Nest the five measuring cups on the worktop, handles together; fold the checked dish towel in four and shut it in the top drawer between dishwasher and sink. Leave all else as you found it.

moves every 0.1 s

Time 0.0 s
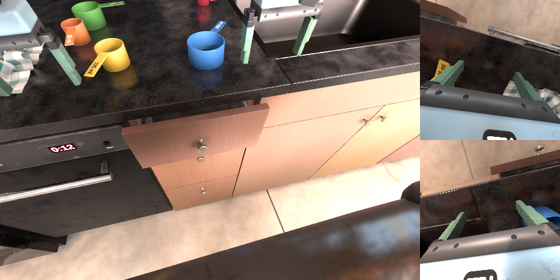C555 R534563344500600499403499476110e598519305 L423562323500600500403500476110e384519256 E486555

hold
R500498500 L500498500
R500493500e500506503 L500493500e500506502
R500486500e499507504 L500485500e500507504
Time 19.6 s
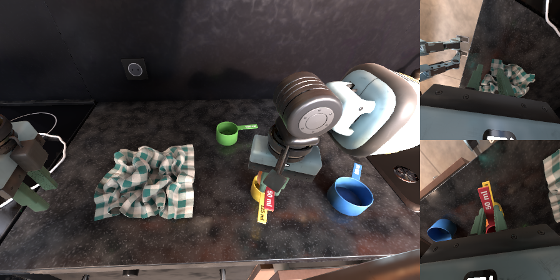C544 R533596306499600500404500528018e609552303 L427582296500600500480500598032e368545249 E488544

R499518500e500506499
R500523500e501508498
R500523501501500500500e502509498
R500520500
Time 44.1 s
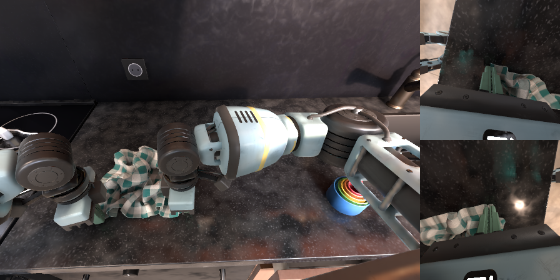C544 R487618308500600501502501400002e563563316 L435616302500600500471500596008e373562256 E488544

L500490500499500499524
L500490500
L499492500
L499495500
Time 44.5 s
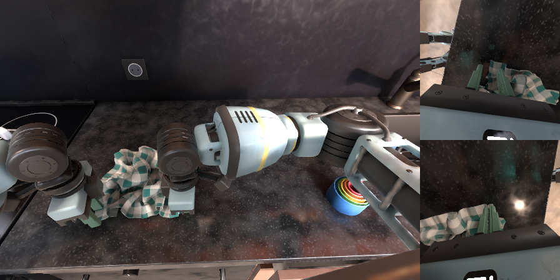C544 R487618308500600501502501400002e563563316 L435612302501600500471501596032e372560256 E488544

L500499500
hold
hold
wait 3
L500504499
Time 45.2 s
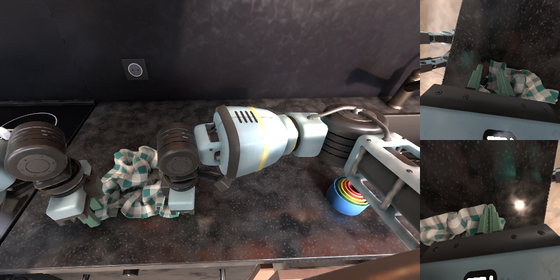C544 R487618308500600501502501400002e563563316 L435611302501600499471501596032e372560256 E488544

L501507498500499501500
L501508498500498501500
L501508498500498500500
L500509498500498500500
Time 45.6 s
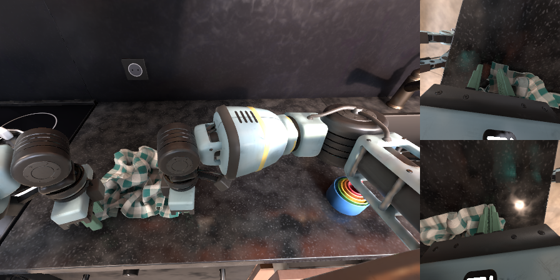C544 R487618308500600501502501400002e563563316 L435614301500600499469501595032e372562256 E488544

L500508498
L500506499
hold
L500502500
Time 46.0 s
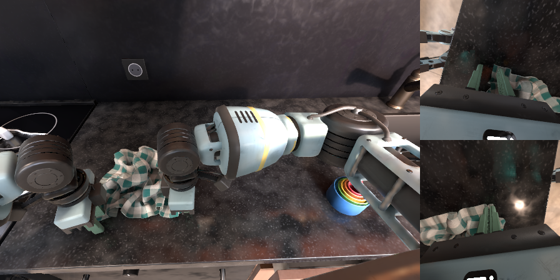C544 R487618308500600501502501400002e563563316 L435617300500600499468500595032e372563255 E488544

L500502500
L500502500
L500502499500499500497
L501502495
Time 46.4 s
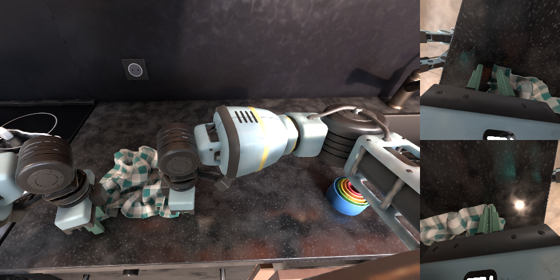C544 R487618308500600501502501400002e563563316 L435617300500600500468500595031e372563255 E488544

L503502491
L504502488
L504502486
L504501486
